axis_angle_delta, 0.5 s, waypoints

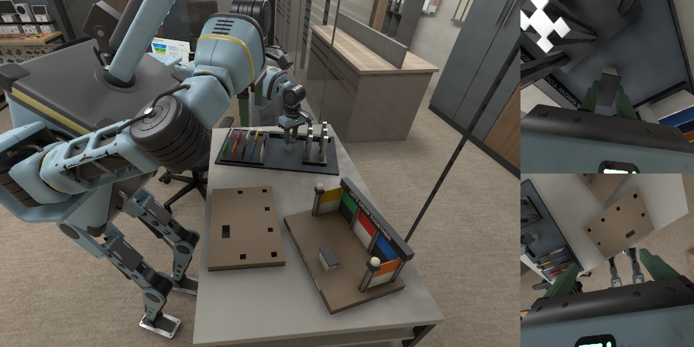R 426 71 387, 0 0 -100, 0 -100 0, 110. L 477 481 58, 0 0 -100, -66 -75 0, 29. Base. Camera 609 -534 699, -20 75 -63, 97 26 1

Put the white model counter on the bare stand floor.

right position: 0.0 0.0 0.0
left position: -1.0 -4.4 4.0; rotation: 0.15 -0.04 -0.99 2.6; gripper: 0.0
